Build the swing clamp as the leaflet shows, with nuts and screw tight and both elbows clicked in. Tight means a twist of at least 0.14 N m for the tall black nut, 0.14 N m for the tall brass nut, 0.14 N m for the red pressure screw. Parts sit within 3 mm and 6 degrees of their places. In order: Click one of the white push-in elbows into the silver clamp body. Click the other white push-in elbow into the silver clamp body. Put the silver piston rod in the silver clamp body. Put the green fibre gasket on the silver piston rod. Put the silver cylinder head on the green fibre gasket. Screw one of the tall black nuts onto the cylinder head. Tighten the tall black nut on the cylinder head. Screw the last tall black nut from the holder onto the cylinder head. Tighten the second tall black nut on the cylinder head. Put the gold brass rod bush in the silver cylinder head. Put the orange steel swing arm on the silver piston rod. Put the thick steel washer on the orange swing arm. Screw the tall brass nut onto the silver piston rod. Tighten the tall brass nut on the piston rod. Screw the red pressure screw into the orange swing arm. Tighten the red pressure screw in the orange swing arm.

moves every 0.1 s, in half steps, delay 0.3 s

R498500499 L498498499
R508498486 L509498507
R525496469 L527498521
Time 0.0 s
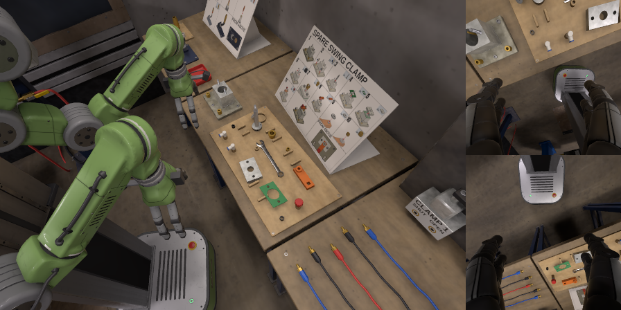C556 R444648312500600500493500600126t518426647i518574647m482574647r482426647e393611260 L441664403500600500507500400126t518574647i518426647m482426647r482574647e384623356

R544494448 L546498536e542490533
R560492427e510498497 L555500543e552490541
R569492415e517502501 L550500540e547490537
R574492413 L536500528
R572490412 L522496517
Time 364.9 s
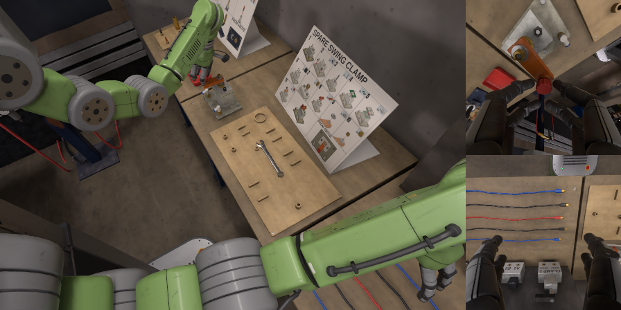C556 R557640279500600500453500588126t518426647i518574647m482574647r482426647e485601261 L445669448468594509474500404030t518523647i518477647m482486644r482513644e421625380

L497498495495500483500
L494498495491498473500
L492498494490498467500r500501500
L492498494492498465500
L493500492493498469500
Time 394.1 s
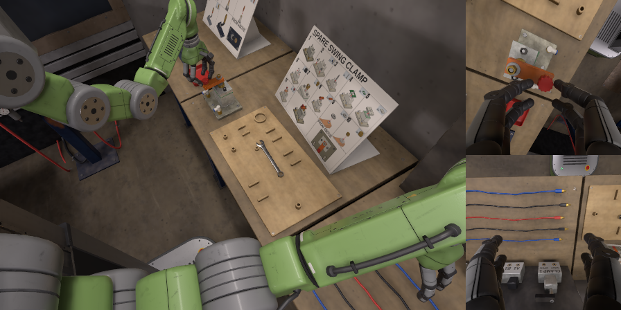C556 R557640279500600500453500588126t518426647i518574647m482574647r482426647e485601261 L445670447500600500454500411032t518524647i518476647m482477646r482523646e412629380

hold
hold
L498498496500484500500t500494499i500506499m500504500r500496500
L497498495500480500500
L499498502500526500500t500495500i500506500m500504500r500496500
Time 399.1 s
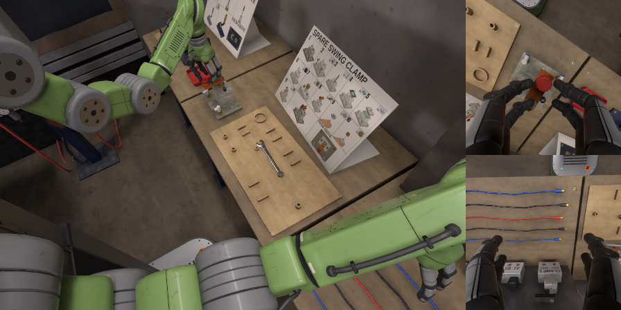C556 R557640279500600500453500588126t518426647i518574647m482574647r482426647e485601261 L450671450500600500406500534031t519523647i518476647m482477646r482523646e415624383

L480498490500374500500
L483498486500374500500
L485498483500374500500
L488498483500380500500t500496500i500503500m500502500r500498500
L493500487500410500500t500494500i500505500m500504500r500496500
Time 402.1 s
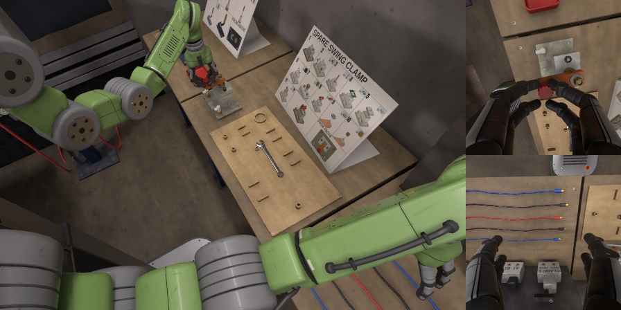C556 R557640280500600500453500588126t518426647i518574647m482574647r482426647e486601262 L449671443500600500599500517012t520515646i518486645m482488644r482512644e412621375

L483500502500592500500t500498500i500503499
L489500504500558500500t500499499i500502499r500500499
L493500502499528502500t500500499i500501499m500499499r500501499
L494500501t500501499i500500499m500498499r500503499
Lt500501499i500498500m500497500r500504500
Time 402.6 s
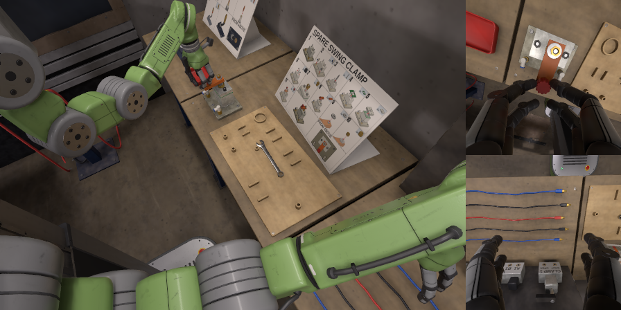C556 R557640279500600500453500588126t518426647i518574647m482574647r482426647e485601261 L446671442500600501569500428020t519517647i518482646m482486645r482514645e410618374

Lt500504500i500496500m500495501r500505501
Lt499505500i500495501m500494502r500505502
Li500497500m500494501r500505502
Lt499501500i500498500m500496501
L500498500500488500500i500499500m500497501r500503501
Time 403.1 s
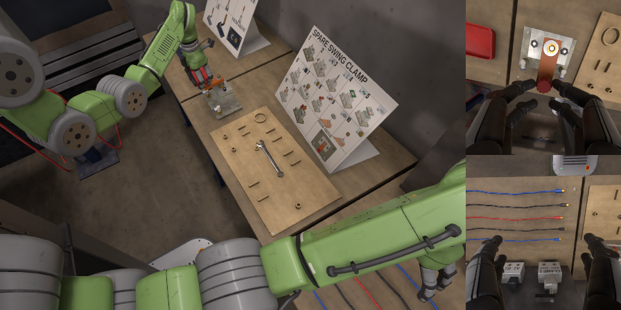C556 R557640279500600500453500588126t518426647i518574647m482574647r482426647e485601261 L445671442500600500564500423026t520521646i518479646m482483645r482518644e410617374

L502498501500468500500
L502498501501448498500
L503496502501432498500
L503496502500422500500
L503496505500420500500
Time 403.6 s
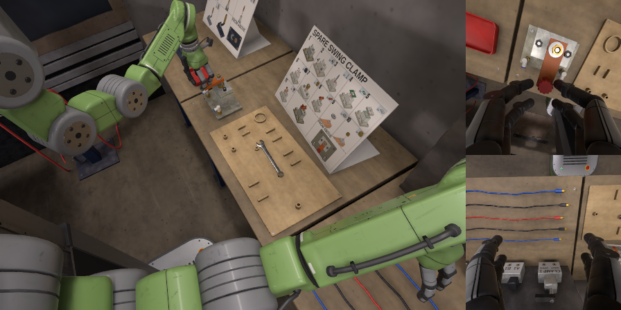C556 R557640279500600500453500588126t518426647i518574647m482574647r482426647e485601261 L446671443500600500574500433031t518523646i518477646m482477647r482523646e410617375

L502498504500420500500
L502498504500420500500
L502498504500420500500
L505498504501420498500
L505498504501420498500
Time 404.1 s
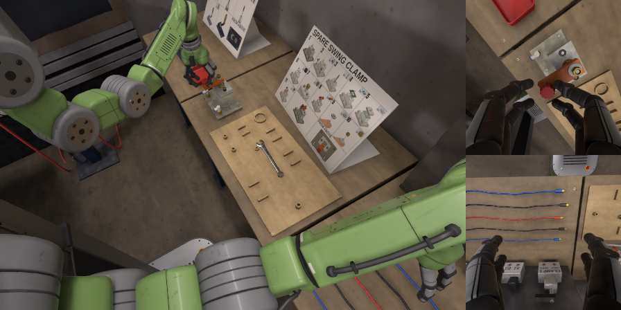C556 R557640279500600500453500588126t518426647i518574647m482574647r482426647e485601261 L447671444500600500600500495031t518523646i518477646m482477647r482523646e411619376

L503498502500420500500
L502498504500422500500
L502498504500422500500
L502498504500420500500
L503496505500420500500
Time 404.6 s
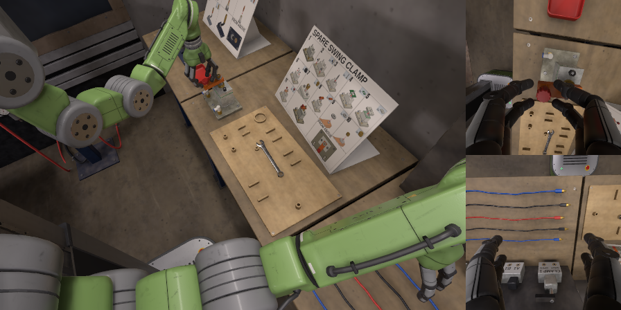C556 R557640279500600500453500588126t518426647i518574647m482574647r482426647e485601261 L448671445500600500579500562031t518523646i518477646m482477647r482523646e412621378

L505496504500420500500
L503498502500420500500
L502498504500420500500
L502498504500420500500
L502498504500420500500
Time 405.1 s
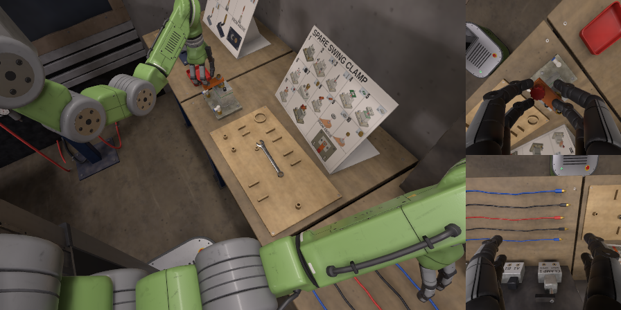C556 R557640279500600500453500588126t518426647i518574647m482574647r482426647e485601261 L449670447500600500520500598031t518523646i518477646m482477647r482523646e413622380

L503498505500420500500
L505498504500422500500
L505496504501424498500
L503498502500434500500
L500498503500448500500
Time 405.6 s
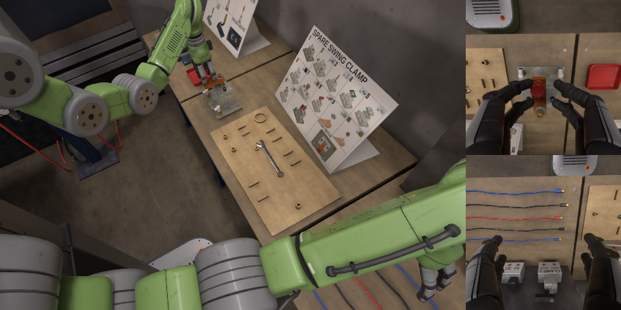C556 R557640279500600500453500588126t518426647i518574647m482574647r482426647e485601261 L450670449500600500445500584032t518523646i518476646m482477647r482523646e414623382

L500498500500468500500t500495500i500505500m500505500r500496500
hold
Lt500495500m500505500r500495500
Lt500495500i500505500m500505500r500495500
Lt500501500i500502500m500505500r500496500
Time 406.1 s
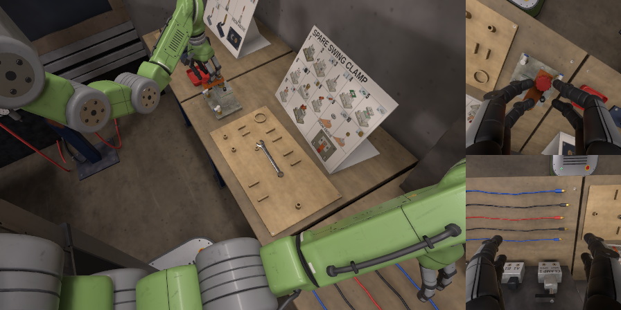C556 R557640279500600500453500588126t518426647i518574647m482574647r482426647e485601261 L451670450500600500418500557027t518521646i518478646m482479647r482521646e415623383

Lt500501500i500499500m500505500r500495500
Lm500505500r500495500
Lm500505500r500495500
Lm500505500r500495500
Li500501500m500506500r500495500
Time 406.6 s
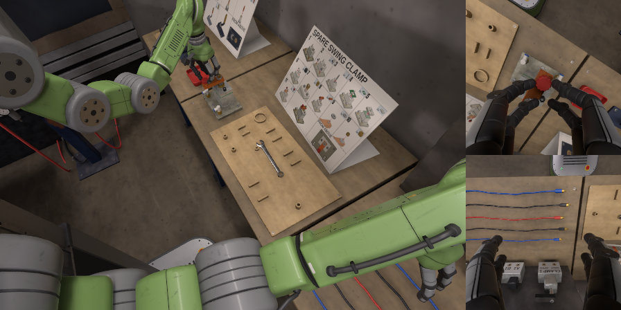C556 R557640279500600500453500588126t518426647i518574647m482574647r482426647e485601261 L451670450500600500418500557024t518520647i518480647m482486647r482515646e415623383

Lm500506500r500495500
Lr500495500
Lt500494498i500507498m500507497r500494497
Lt500485494i500520492m500519489r500482490
Lt500477490i500531485m500530481r500471482
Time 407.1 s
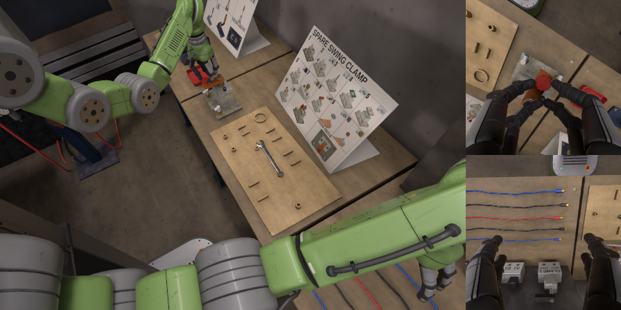C556 R557640279500600500453500588126t518426647i518574647m482574647r482426647e485601261 L451670450500600500418500557024t518520647i518480647m482494647r482508647e415623383

Lt500476489i500533483m500531479r500469480
L500496497500510500500t500477489
L502496494500532500500i500533483
L503496492500548500500
L505496491500556500500
L506496489500556500500
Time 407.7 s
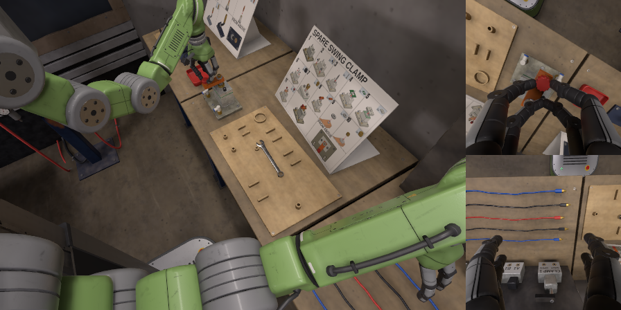C556 R557640279500600500453500588126t518426647i518574647m482574647r482426647e485601261 L451670449500600500421500561018t519516646i518482646m482496646r482505645e415623383

L504496488500556500500
L503496490501544498500
L501496493500524500500
L499496494500508500500
hold
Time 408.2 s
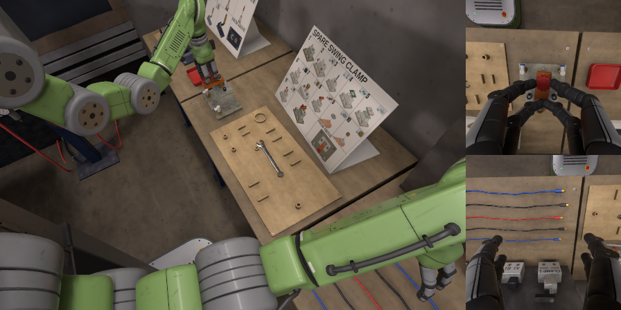C556 R557640279500600500453500588126t518426647i518574647m482574647r482426647e485601261 L452670448500600500457500590018t520516646i518482646m482496646r482505645e415623382

hold
Lt499483493i501525489m500524486r500477487
Lt499494498i500509497m500509496r500492496
Lt500501500i500499500m500499500r500501500
Lt500501500i500499500m500499500r500501500
Lt500501500i500498500m500498500r500501500
L498498499t500501500i500498500m500498500r500501500
Lt499505500i500495500m500494500r500507500
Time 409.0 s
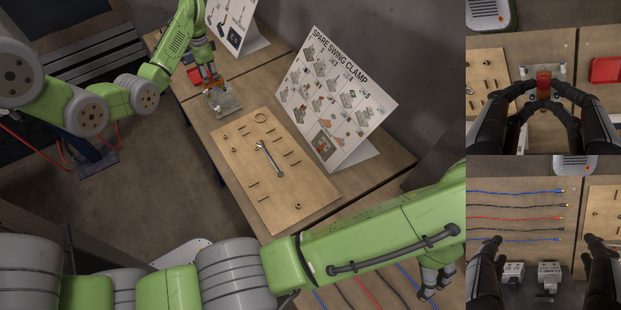C556 R557640279500600500453500588126t518426647i518574647m482574647r482426647e485601261 L452670447500600500463500593022t521519647i518481646m482494646r482507646e415623381

Lt498510499i500492500m500485500r500516500
Lt498510499i500494500m500484500
Lt499504500i500498500
Lt500498500i500502500r500505500
Lt500495500i500502500m500497500
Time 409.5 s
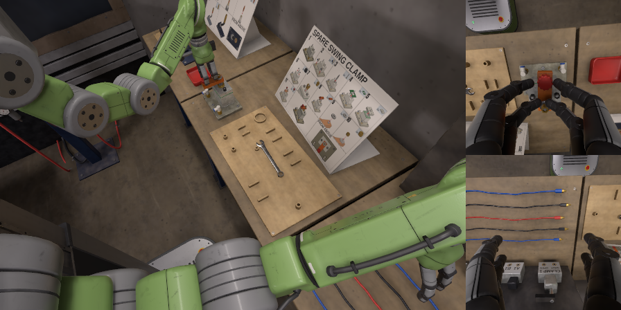C556 R557640279500600500453500588126t518426647i518574647m482574647r482426647e485601261 L453670448500600500463500593033t520525646i518476646m482488646r482514646e415623381

Lt500496500
hold
hold
L500500497500490500500t500499500i500502500m500501500r500499500
L501502496500482500500t500498500i500505499m500505499r500496499
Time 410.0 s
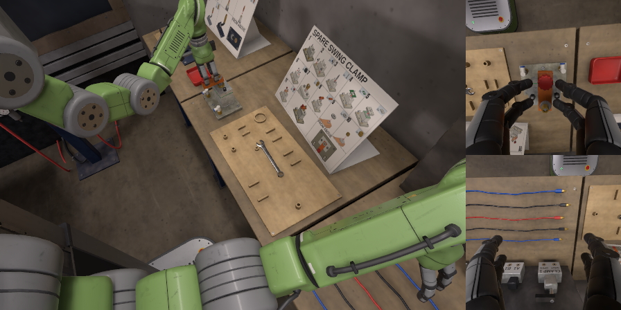C556 R557640279500600500453500588126t518426647i518574647m482574647r482426647e485601261 L452670448500600500463500593034t519525646i518475646m482475647r482525646e415623381

L502502494500484500500t500499500i500501500m500501500r500499500
L503502492500490500500t500497499i500505499m500505499r500495499
L502500491t500500501i500499501m500499501r500501501
L502500491
L501498493
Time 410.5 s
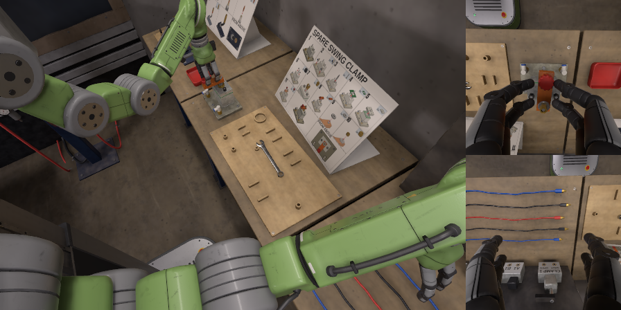C556 R557640279500600500453500588126t518426647i518574647m482574647r482426647e485601261 L453671447500600500455500589030t519524646i518478646m482478646r482523646e415623381

Lm500499500
L496498502i500499500
L494498508t499498499
L494498508
hold
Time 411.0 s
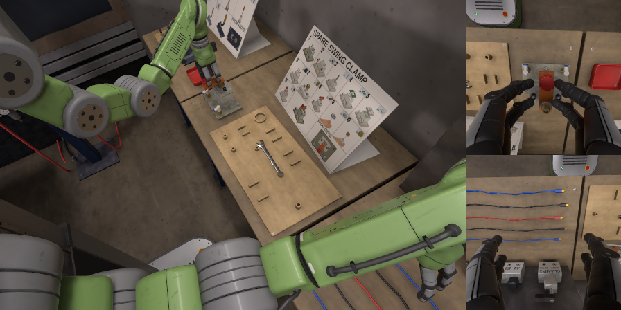C556 R557640279500600500453500588126t518426647i518574647m482574647r482426647e485601261 L454671446500600500453500589032t519525647i518477647m482477647r482523647e415624380

hold
Lt501501500
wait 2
L500476497
L500454497
L504440488
L510442475t500503500i500497500m500497500r500503500
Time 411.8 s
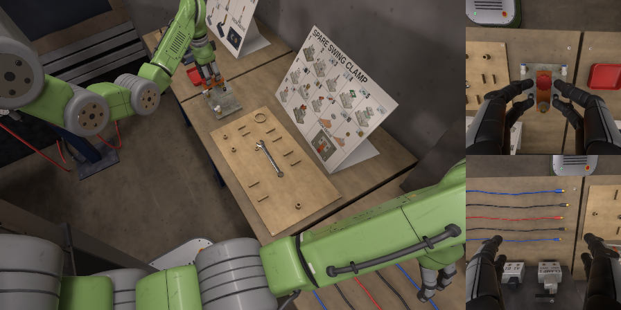C556 R557640279500600500453500588126t518426647i518574647m482574647r482426647e485601261 L453671447500600500453500589031t519524646i518477647m482477647r482523647e415623381

L528456445t500508500i500492500m500491500r500509500
L543474422t500513500i500486500m500486500r500514500
L549488411t500516500i500483500m500483500r500517500
L546490419r500512500
L534494438
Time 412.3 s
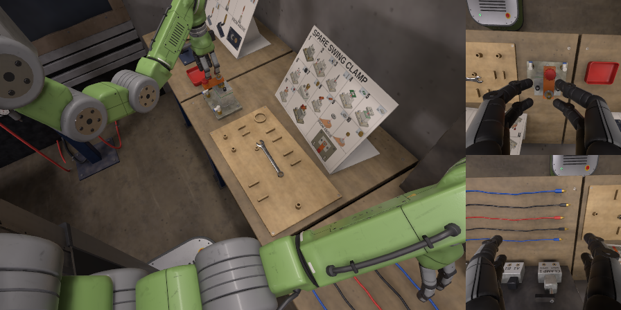C556 R557640279500600500453500588126t518426647i518574647m482574647r482426647e485601261 L456659442500600501453500588038t519527647i518474647m482474647r482526647e417620379

L522494459
L510498477
L504498488
hold
L498498496
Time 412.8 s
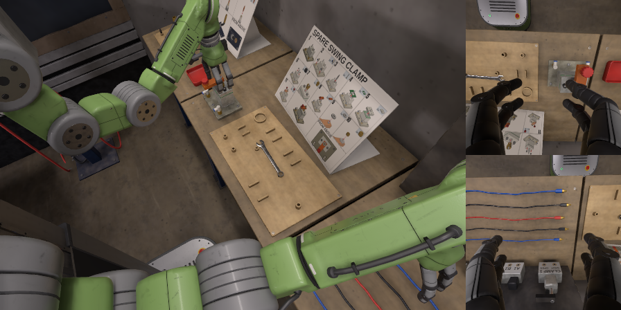C556 R557640279500600500453500588126t518426647i518574647m482574647r482426647e485601261 L466656425500600501453499588070t519543647i518457647m482457647r482542647e419621370

hold
hold
hold
hold
hold
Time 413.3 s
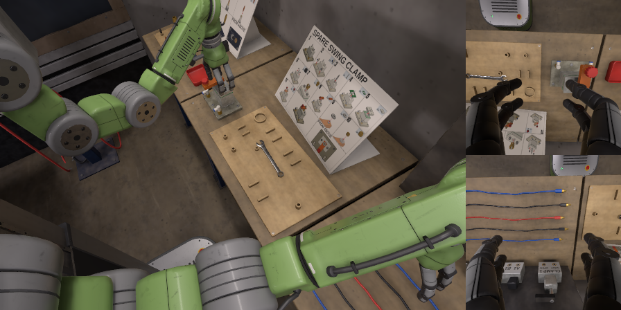C556 R557640279500600500453500588126t518426647i518574647m482574647r482426647e485601261 L467656423500600500453500589070t519543647i518457647m482457647r482543647e419621369

hold
hold
hold
hold
hold
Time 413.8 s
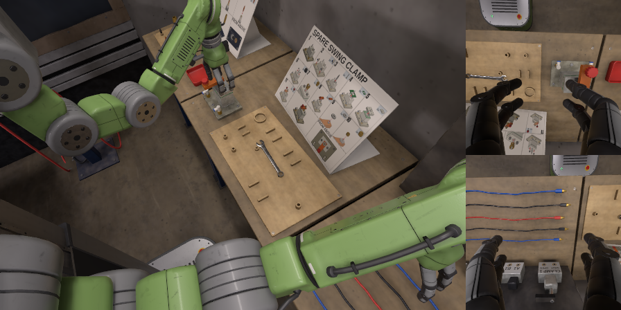C556 R557640279500600500453500588126t518426647i518574647m482574647r482426647e485601261 L467656423500600500453500589070t519543647i518457647m482457647r482543647e419621369

done
